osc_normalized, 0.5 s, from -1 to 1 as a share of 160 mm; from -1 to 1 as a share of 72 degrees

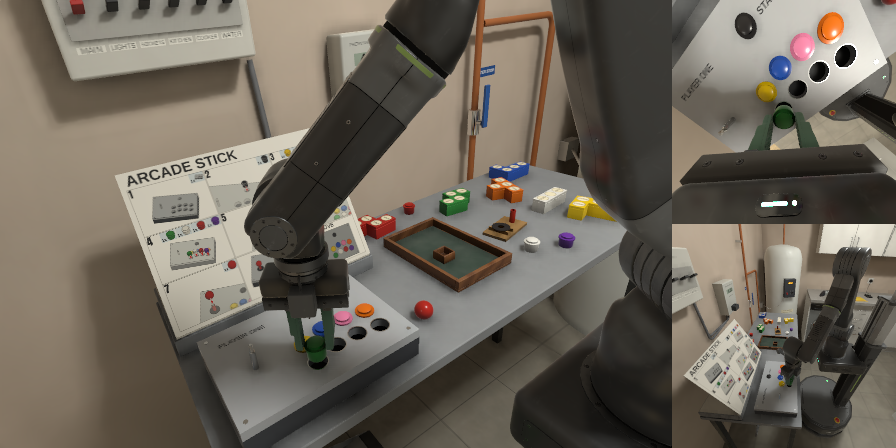R 372 295 902, 0 0 -100, -59 -81 0, 32. Base. Camera -24 470 1305, 77 -45 -46, -54 -84 -9

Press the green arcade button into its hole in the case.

[0.003, -0.006, -0.112, 0.000, 0.000, 0.000, 1.00, 0.000, 0.000, 0.000]
